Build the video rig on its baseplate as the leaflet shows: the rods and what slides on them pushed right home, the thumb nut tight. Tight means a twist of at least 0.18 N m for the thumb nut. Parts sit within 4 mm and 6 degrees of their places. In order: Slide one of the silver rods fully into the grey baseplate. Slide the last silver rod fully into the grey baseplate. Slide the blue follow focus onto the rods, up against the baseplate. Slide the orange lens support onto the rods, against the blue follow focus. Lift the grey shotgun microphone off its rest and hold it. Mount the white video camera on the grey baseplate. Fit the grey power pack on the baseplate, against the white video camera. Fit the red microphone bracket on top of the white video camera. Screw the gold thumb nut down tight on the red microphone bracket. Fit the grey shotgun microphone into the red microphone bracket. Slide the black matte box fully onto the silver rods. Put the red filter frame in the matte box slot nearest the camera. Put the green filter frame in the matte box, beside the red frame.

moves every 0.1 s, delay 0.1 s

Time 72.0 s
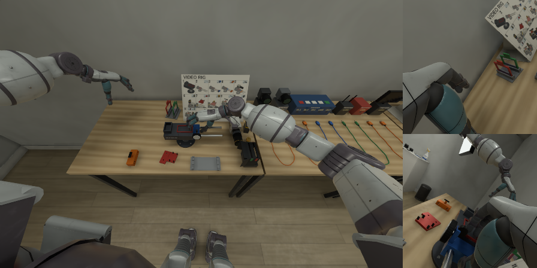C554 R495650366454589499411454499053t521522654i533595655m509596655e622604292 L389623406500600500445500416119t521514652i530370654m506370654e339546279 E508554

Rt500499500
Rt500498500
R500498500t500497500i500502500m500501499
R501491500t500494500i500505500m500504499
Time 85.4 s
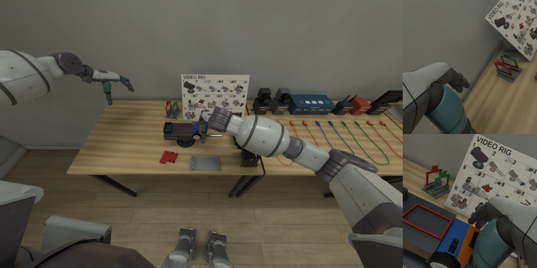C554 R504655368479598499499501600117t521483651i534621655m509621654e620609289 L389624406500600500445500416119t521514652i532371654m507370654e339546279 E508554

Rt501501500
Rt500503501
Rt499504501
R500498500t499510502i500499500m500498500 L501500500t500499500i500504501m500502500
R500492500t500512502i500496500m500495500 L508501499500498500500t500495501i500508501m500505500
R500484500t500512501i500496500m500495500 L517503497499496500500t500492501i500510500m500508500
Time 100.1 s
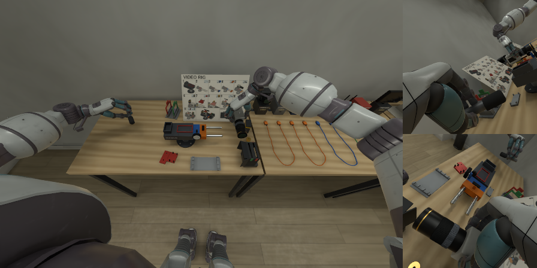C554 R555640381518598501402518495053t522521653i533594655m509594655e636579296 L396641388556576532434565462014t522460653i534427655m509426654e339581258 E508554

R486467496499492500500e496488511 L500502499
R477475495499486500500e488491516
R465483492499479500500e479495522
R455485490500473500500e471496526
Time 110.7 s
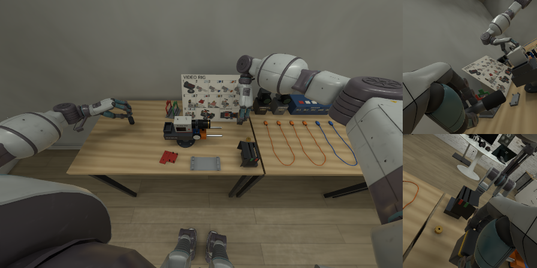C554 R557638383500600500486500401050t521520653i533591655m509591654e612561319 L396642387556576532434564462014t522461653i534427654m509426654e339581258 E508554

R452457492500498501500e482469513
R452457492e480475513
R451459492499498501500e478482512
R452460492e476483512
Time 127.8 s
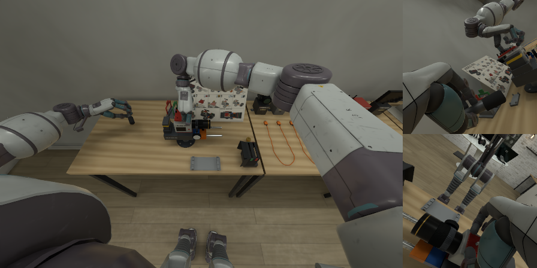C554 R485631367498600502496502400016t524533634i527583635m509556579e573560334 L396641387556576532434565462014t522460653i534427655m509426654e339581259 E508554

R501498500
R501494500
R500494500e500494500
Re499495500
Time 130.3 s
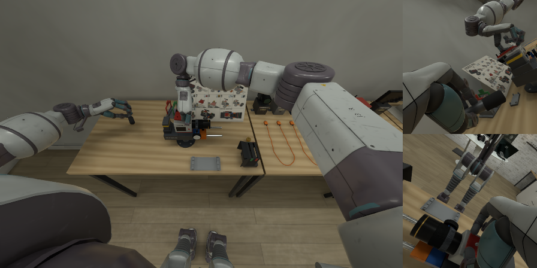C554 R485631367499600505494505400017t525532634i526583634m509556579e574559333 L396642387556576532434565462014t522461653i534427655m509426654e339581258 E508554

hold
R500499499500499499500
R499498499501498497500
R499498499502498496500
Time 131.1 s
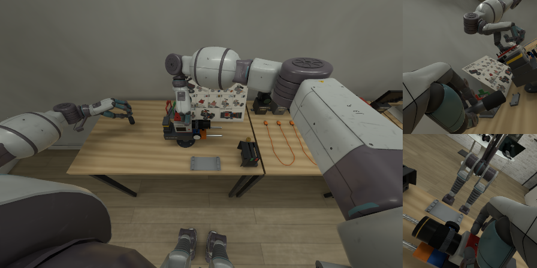C554 R485630366505600508498508400017t525532634i526583634m509556579e572557334 L396642387556576532434565462014t522461653i534427655m509426654e339581259 E508554

hold
hold
R500502500
R500503500
R500505500e499499501
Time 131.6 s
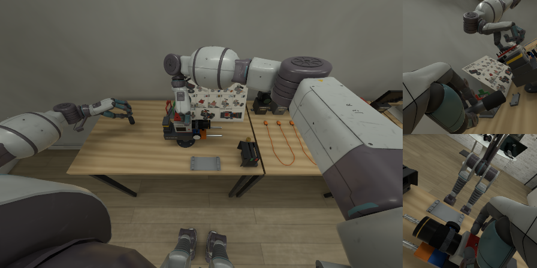C554 R485630366506599509499509400017t525532634i526583634m509556579e571557334 L396642387556576532434565462014t522461653i534427655m509426654e339581259 E508554

R500505500
R500505500
R500504500
hold
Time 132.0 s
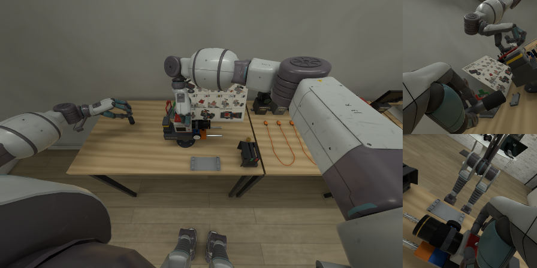C554 R485632366506599509499509400017t525532634i526583634m509556579e571557334 L396641387556576532434565462014t522461653i534427655m509426654e339581258 E508554

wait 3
R500502500t500510497i501491496
R500501500t500503499i500497499 Li498509497
R500500500t500499500i500501500
hold
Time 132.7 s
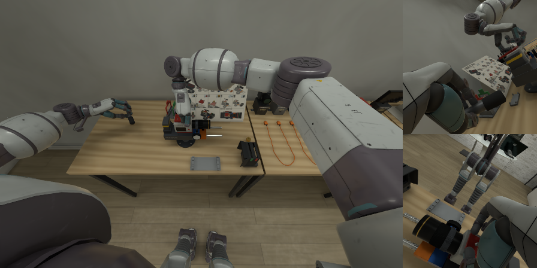C554 R485632366506599509499509400017t525532634i526583634m509556579e571557334 L396642387556576532434565462014t522461653i534427655m509426654e339581258 E508554

R500497500t500499500i500501500
R500491500t500498500i500501500
R500482500t500496500i499504500m500499502
R500475500t500494500i499507500m500499507
R500471499i499506501m500500507e502483501
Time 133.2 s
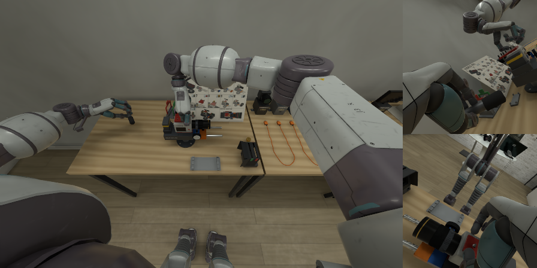C554 R485628366506599509499509400021t525529634i525585634m509556579e571555334 L396641387556576532434565462014t522461653i534427655m509426654e339581258 E508554

R500471500m500500507e501482501
R500481500m500500507
Ri500501500m500499506
R500501500
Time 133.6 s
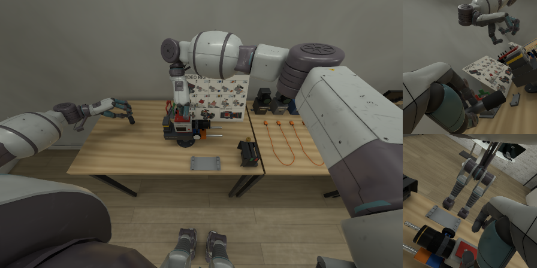C554 R485617366506599509499509400028t525525634i525591635m509555589e572549335 L396642388556576532434565462014t522461653i534427655m509426654e339581259 E508554

hold
hold
Rm500500501
Rt500499501i500501503
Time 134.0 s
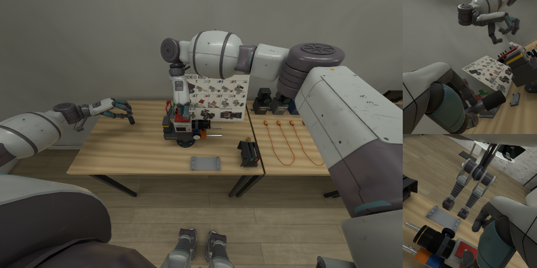C554 R485617366506599509499509400028t525525634i525592635m509554592e572549335 L396642387556576532434565462014t522461653i534427655m509426654e339581258 E508554

Rt500494509i500509512m499501514
Rt501481518i502523518m498512538
Rt499470517i506531514m499547555
Rt499470508i507521506m501571543
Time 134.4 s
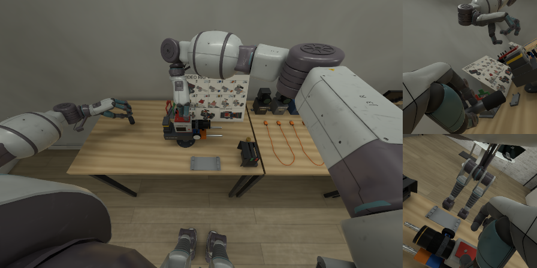C554 R485617366506599509499509400043t525516645i525604649m508555612e572549335 L396642387556576532434565462014t522461653i534427655m509426654e339581259 E508554

Rt497483500i507508501m502551520
Rt497493498i504505499m502528502
Rt498497499m501512499
hold
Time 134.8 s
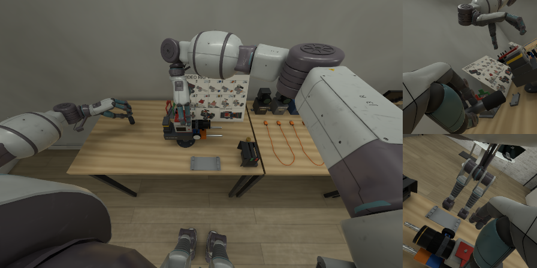C554 R485617366506599509499509400116t522488652i533627655m509622655e572549335 L396642387556576532434565462014t522461653i534427655m509426654e339581259 E508554

R501500500t500506501i500498501m500497500
R507496500t500510501i500494501m500491500
R516492500t500512501i500491501m500488500
R532492499500501501500t500511500i500491500m500489500e531495495
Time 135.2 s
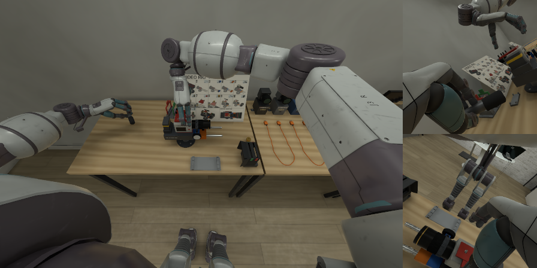C554 R486616366506599509499509400112t522493653i533626655m509624654e573549335 L396642387556576532434565462014t522461653i534427655m509426654e340581259 E508554

R547496499499502501500t500510500i500491499m500490500e544496491
R558499499499503501500t500510500i500490499m500490500e551499486
R562502500500503502500t500511500i500490500m500489500e554500482
R563506499t500511500i500490500m500489500e553501479
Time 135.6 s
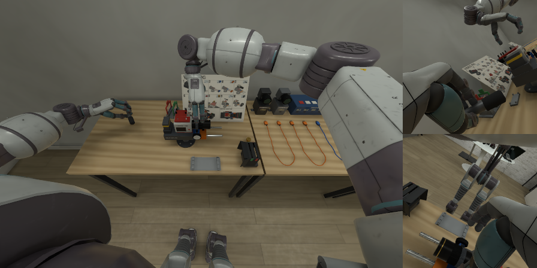C554 R504614365505599509496509400085t522506653i533613654m509610654e590547331 L396642387556576532434565462014t522461653i534427655m509426654e339581258 E508554

R563512498499502501500t500511500i500490500m500489500e549505478
R562516499499503501500t500508500i500490500m500495500e546506477
R561519500t500502500i500495500m500495500e542507476
R561521500500502500500t500502500i500495500e539508475
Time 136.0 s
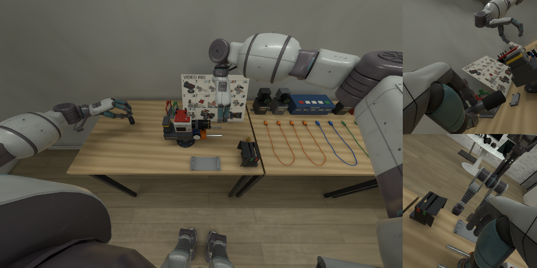C554 R530618365503600509492509401058t522519653i533599654m509597654e612549321 L396641387556576532434565462014t522461653i534427655m509426654e339581259 E508554

R561520500500503500500t500501500i500499500m500499500e537506474
R561520499500503501500t500509499i500495500m500496499e535506473
R559521498500502501500t500501500i500498500m500499500e531507474
R551521499500502500500t500504500i500497500m500498500e524506478
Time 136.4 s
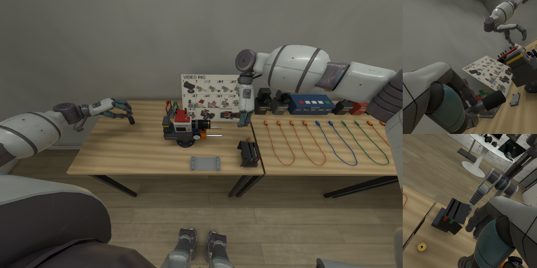C554 R556627365501600508489509401051t522523653i533595654m509594654e629552310 L396642387556576532434565462014t522461653i534427655m509426654e339581258 E508554

R540523500500502500500t500497500i500501500m500502500e517507484
R526531500e508512491
R515539500e501517496
R505545501e495520501
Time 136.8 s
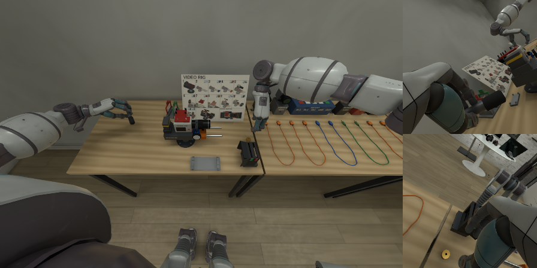C554 R574638365500600508486508401051t522523653i533594654m509594654e636556302 L395642387556576532434564462014t522461653i534427655m509426654e339581259 E508554

R501547500e492521503
R500538500e493518503
R500523501e495510501
R500512499
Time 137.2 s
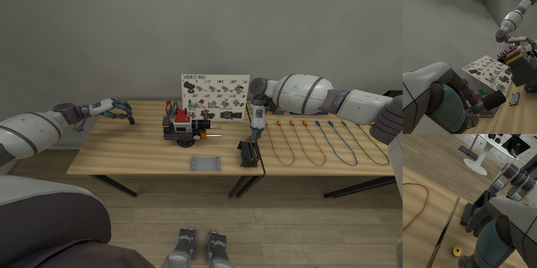C554 R576656365501600508486508401052t522522653i533594654m509594654e634564303 L396641387556576532434565462014t522461653i534427655m509426654e339581258 E508554

hold
hold
hold
R500509501t500502500i500499500m500499500
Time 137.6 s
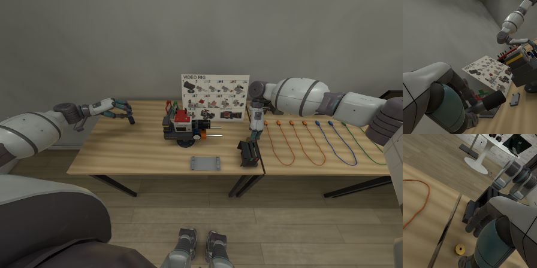C554 R576660365501600508486509401052t522522653i533594654m509594654e633565303 L396642387556576532434565462014t522461653i534427655m509426654e339581259 E508554

R499518501499500500500t500505500i500495500m500496500
R499527500
R500527501t500504500i500496500m500496500
R501522500t500503500i500496500m500496500
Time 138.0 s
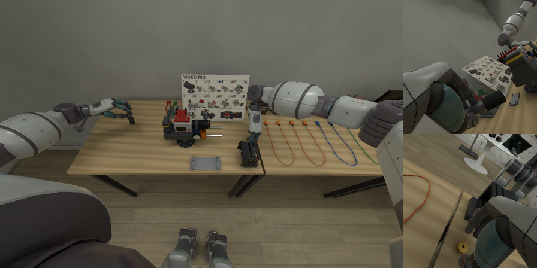C554 R575666365501600507486507401045t522526653i533590654m509591654e631569304 L396642387556576532434564462014t522461653i534427655m509426654e339581259 E508554

R500515499t500503500i500496500m500496500e497504501
R500507500t500503500i500496500m500496500
Rt500503500i500496500m500496500
Rt499503500i500496500m500496500
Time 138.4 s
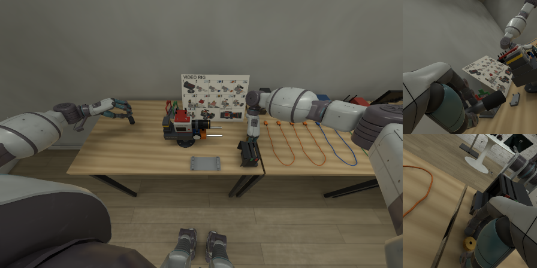C554 R576674365501600508486508401036t522529653i533586654m509586654e629572305 L396642387556576532434565462014t522461653i534427655m509426654e339581259 E508554

Rt499503500i500496500m500496500
Rt500503500i500496500m500496500
Rt500504500i500496500m500496500
Rt500504500i500495500m500496500
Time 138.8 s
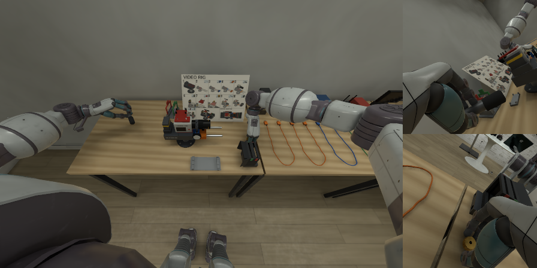C554 R576673365501600508486508401028t521533653i533581655m509581654e629572305 L396642387556576532434565462014t522461653i534427655m509426654e339581259 E508554

Rt500504500i500495500m500496500
Rt500501500i501500500m500496500
Rt500499500i500501500m500499500
Rt500505499i500497499
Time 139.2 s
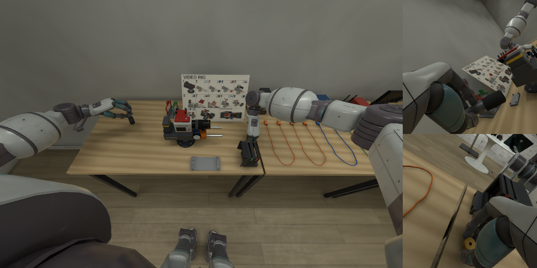C554 R576673365501600508486508401021t521535653i534577655m509577654e629572305 L396642387556576532434565462014t522461653i534427655m509426654e339581259 E508554

Rt501510498i499494499m500498499
R500499500t500507499i499496499m500499499
R500494500t501506499m500498499
R500486500t501507498i499496498m500497498
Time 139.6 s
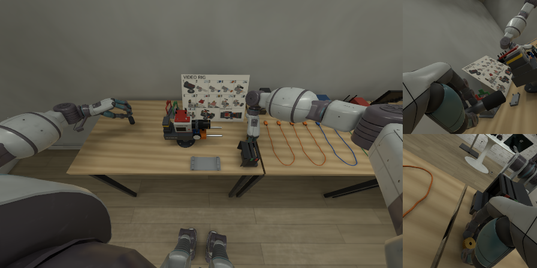C554 R576673365501600508486508401020t521537653i534576655m509577654e629572305 L396642387556576532434565462014t522461653i534427655m509426654e339581259 E508554

R500474500t501508498i500495499m500496499
R499464500t501509498i500494499m500496499 Lm500508497
R497456499t501510498m500495499e510478498
R495452499500501500500t501511497i499493498m499494498e509476499
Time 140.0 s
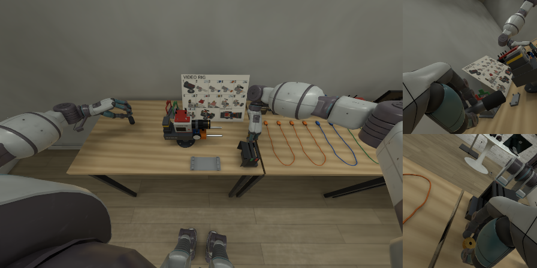C554 R575663365501600508486508401019t521537653i534576655m509577654e632568303 L396641387556576532434565462014t522461653i534427655m509426654e339581258 E508554

R486456500t501512497e503480503
R475463501499501500500e495486508
R461469501499501500500i498493498e487490514
R451468501499502500500e481490518
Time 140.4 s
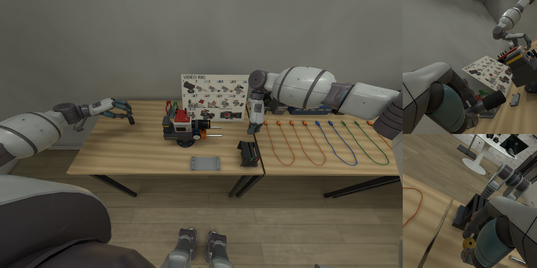C554 R570645365501600508485508402018t521537653i534576655m508576654e633559305 L395642387556576532434565462014t522461653i534427655m509426654e339581259 E508554

R447468501e477490520
R446468501500502501500e475490520
R446469500500502501500e474490520
R447468501500502501500e472489521
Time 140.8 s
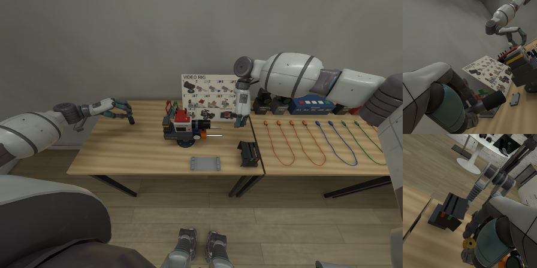C554 R548631365502600508483508402018t521537653i534576655m508576654e624555313 L396642387556576532434564462014t522461653i534427655m509426654e340581258 E508554

R446470501499502501500e469490521
R445471501499502501500e467490521
R443475501500502500500e463491520
R441482500500502500500e460494520
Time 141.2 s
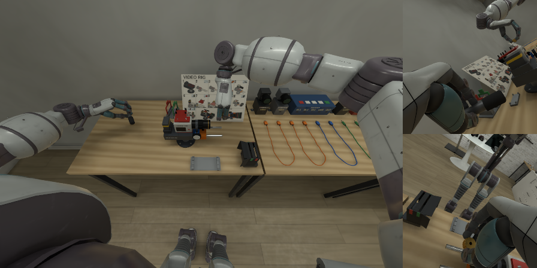C554 R525618365502600507480507402018t521537653i534576655m508576654e611550322 L396641387556576532434565462014t522461653i534427655m509426654e339581258 E508554

R439486501500502501500e457496519
R440489501500502501500e456497517
R446492501501502501500e458498514
R453495501501502501500e463499511
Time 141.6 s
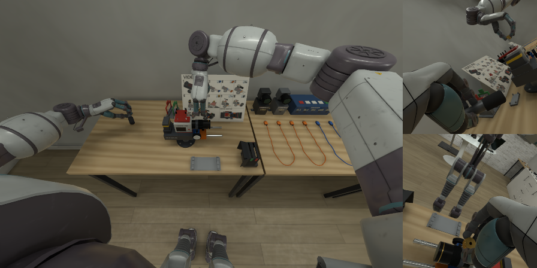C554 R499611366502600507477507403018t521537653i534576655m508576654e592548330 L396642387556576532434564462014t522461653i534427655m509426654e339581258 E508554

R466504500
R478512500500501500500
R489517500
R495516500
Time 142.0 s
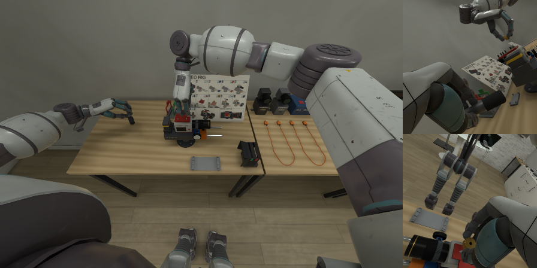C554 R484613366502600507475507404018t521537653i534576655m508576654e579549334 L396642387556576532434565462014t522461653i534427655m509426654e340581259 E508554

R499511500
hold
hold
hold
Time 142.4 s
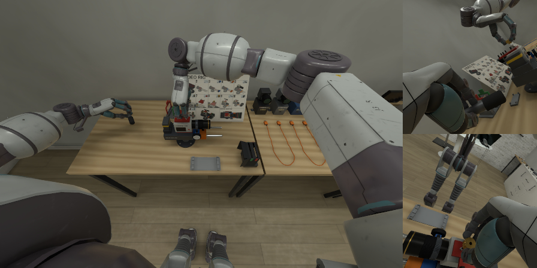C554 R482617366502600507474507404018t521537653i534576655m508576654e578552334 L396641387556576532434565462014t522461653i534427655m509426654e339581258 E508554

R502505501500500501500
R502510503499500501500
R502511502e499504500
R501510501e499502500
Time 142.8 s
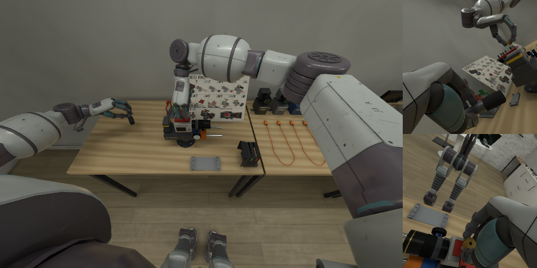C554 R483619366501600506474507404018t521537653i534576655m508576654e578554334 L396642387556576532434565462014t522461653i534427655m509426654e339581259 E508554

R500508500e500502500
R499507499
R499505499
hold
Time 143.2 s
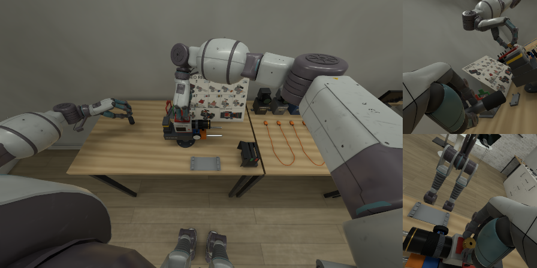C554 R483622367501600506474506404018t521537653i533575655m508576654e578554334 L396642387556576532434565462014t522461653i534427655m509426654e339581259 E508554

hold
R500499500
R500494499
R499490499501500500500
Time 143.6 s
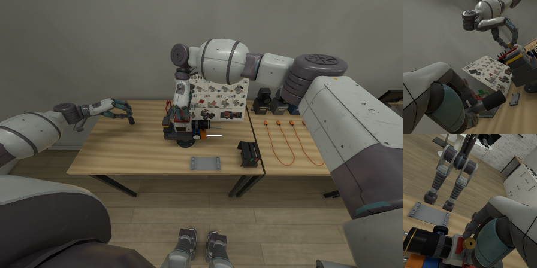C554 R483622366501600506474506404018t521537653i533575655m508575654e578554333 L396642387556576532434564462014t522461653i534427655m509426654e339581258 E508554

R500488499
R500492500
hold
R500500500
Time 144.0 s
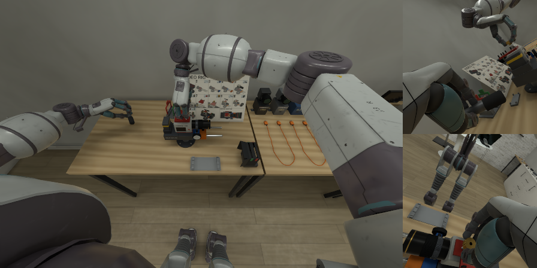C554 R483618366501600507474507404018t521537653i533575655m508576654e578553334 L396641387556576532434565462014t522461653i534427655m509426654e339581258 E508554

hold
hold
R499503499498500498500
R498506499497500497500
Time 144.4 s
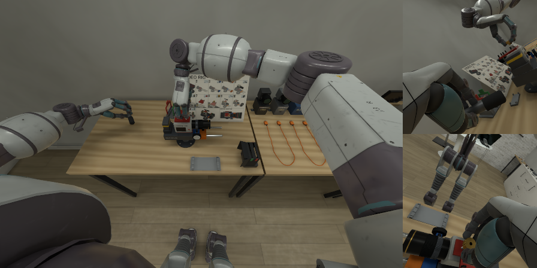C554 R483618366501600507474507404018t521537653i533575655m508576654e578553333 L396641387556576532434565462014t522461653i534427655m509426654e339581258 E508554

R497509499
R498509500500500499500
R500508500
R501507500e499500500
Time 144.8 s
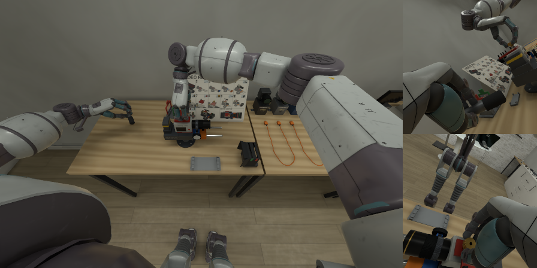C554 R482621366504600504475505403018t521537653i533575655m508576654e576554334 L396642387556576532434565462014t522461653i534427655m509426654e339581258 E508554

hold
hold
hold
Rt500512497
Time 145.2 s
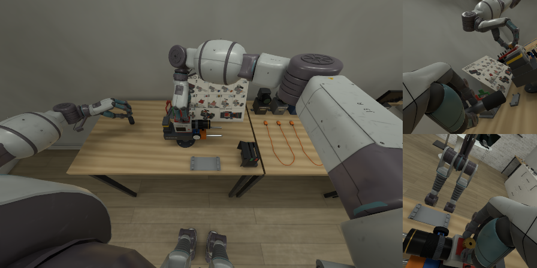C554 R482623366504600505475505403018t521536653i533575655m508575654e575555334 L395641387556576532434565462014t522461653i534427655m509426654e339581259 E508554

R499501499500503500500
R499501500500513500500
R499501500500526500500
R499501500500541501500e538503490
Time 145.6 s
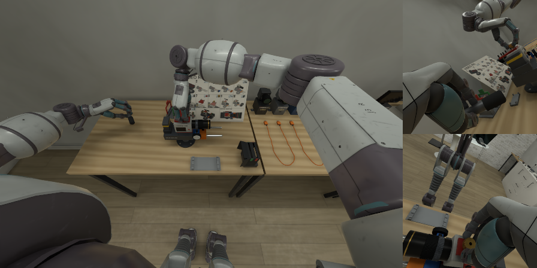C554 R482623366505600504467505406018t521536653i533575655m508575654e577555333 L396642387556576532434565462014t522461653i534427655m509426654e339581258 E508554

R499501500500551502500
R500501500501553502500e550496484
R500501500501550502500
R499501500500545502500e538486486
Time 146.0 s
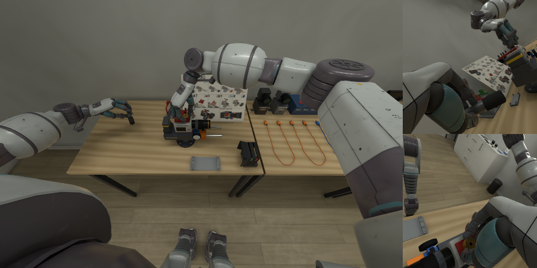C554 R482624366507600500415506447018t520536653i533575655m508575654e594555329 L395642387556576532434565462014t522461653i534427655m509426654e339581259 E508554

R499501500500539503500
R500501500501536502500
R500501500501534502500e516476494
R500500500500533502500
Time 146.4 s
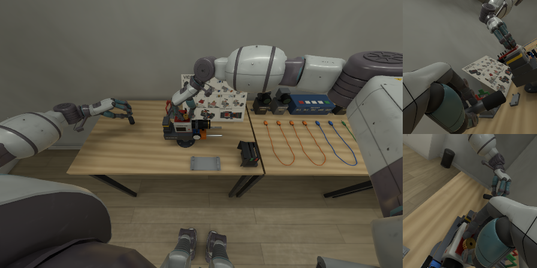C554 R482624366506600497400506504018t520536653i533574655m508575654e606548324 L396642387556576532434565462014t522461653i534427655m509426654e339581259 E508554

R500501500500531501500e509490496
R500501500500531501500
R500501500501532501500
R500501500501533501500
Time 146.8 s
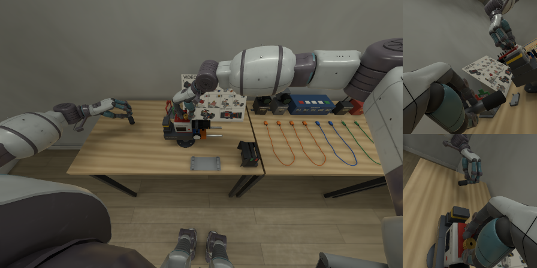C554 R482624366503600495413505549018t519536653i533574655m508576654e610542323 L396642387556576532434565462014t522461653i534427655m509426654e339581258 E508554

R500501500500534500500t503513497m501496498
R500501500500537500500e489513505
R500501500501542500500
R499501499501546500500e472513512
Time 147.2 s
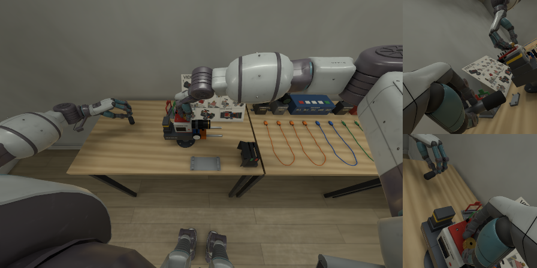C554 R482624366499600494448505585018t520537653i533575655m509576654e608546323 L396642387556576532434565462014t522461653i534427655m509426654e339581258 E508554

R499501499500551500500
R499501500500555500500e453515517
R500501499500557499500
R499501499500557498500e446523513
